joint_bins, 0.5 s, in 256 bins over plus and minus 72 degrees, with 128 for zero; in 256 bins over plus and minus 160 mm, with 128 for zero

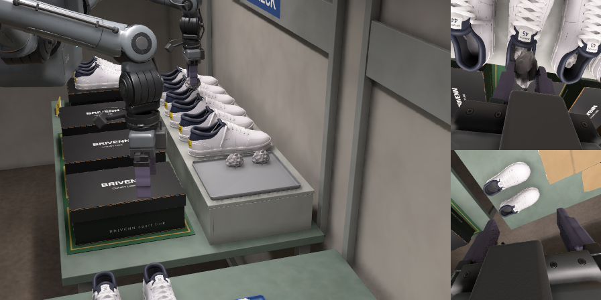R joints 2 117 -13 122 -66 17 122, 331 -489 434, 0 0 -100, 0 -100 0, 94. L joints 103 82 -116 95 -77 1 117, 393 550 323, 0 0 -100, 24 -97 0, 34. Torso joints 682. Base. Camera 474 -1589 1004, 2 91 -42, 100 -2 0

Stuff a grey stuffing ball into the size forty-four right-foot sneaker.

128 128 128 128 128 128 128 255 124 140 131 105 129 130 95 82 128 128 128 128
